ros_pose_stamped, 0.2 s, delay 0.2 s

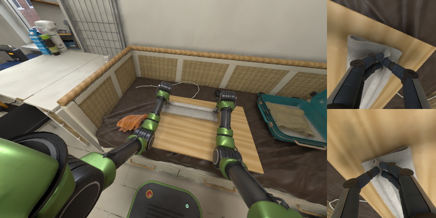R 757 -245 64, 8 4 -100, -95 32 -7, 0, tips 0 -12 145, 12 4 146, -12 4 147. L 758 150 64, 8 -5 -99, 96 27 7, 0, tips 0 9 144, 12 -3 146, -12 -3 146. Base. Head 14 48. Camera 111 19 719, 65 16 -74, 24 -97 0
right_pose: {position: {x: 0.7567, y: -0.2448, z: 0.0641}, orientation: {x: -0.584, y: 0.810, z: -0.009, w: 0.045}}
right_gripper: {position: 0.0000}
right_thumb: {thumb_x: 0.0000, thumb_y: -0.0123, thumb_z: 0.1446}
right_index: {index_x: 0.0115, index_y: 0.0038, index_z: 0.1463}
right_middle: {middle_x: -0.0115, middle_y: 0.0043, middle_z: 0.1468}
left_pose: {position: {x: 0.7576, y: 0.1501, z: 0.0643}, orientation: {x: 0.604, y: 0.795, z: 0.004, w: 0.050}}
left_gripper: {position: 0.0000}
left_thumb: {thumb_x: 0.0000, thumb_y: 0.0088, thumb_z: 0.1439}
left_index: {index_x: 0.0115, index_y: -0.0027, index_z: 0.1462}
left_middle: {middle_x: -0.0115, middle_y: -0.0030, middle_z: 0.1460}
base: {forward: 0.0000, left: 0.0000, turn_left: 0.000}
head: {pan: 0.243, tilt: 0.836}

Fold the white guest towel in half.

right_pose: {position: {x: 0.7597, y: -0.2450, z: 0.0641}, orientation: {x: -0.584, y: 0.810, z: -0.010, w: 0.049}}
right_gripper: {position: 0.0386}
right_thumb: {thumb_x: 0.0000, thumb_y: -0.0306, thumb_z: 0.1455}
right_index: {index_x: 0.0115, index_y: 0.0291, index_z: 0.1466}
right_middle: {middle_x: -0.0115, middle_y: 0.0294, middle_z: 0.1465}
left_pose: {position: {x: 0.7601, y: 0.1502, z: 0.0644}, orientation: {x: 0.604, y: 0.795, z: 0.004, w: 0.050}}
left_gripper: {position: 0.0375}
left_thumb: {thumb_x: 0.0000, thumb_y: 0.0308, thumb_z: 0.1456}
left_index: {index_x: 0.0115, index_y: -0.0283, index_z: 0.1464}
left_middle: {middle_x: -0.0115, middle_y: -0.0286, middle_z: 0.1462}
base: {forward: 0.0001, left: -0.0001, turn_left: 0.000}
head: {pan: 0.241, tilt: 0.837}
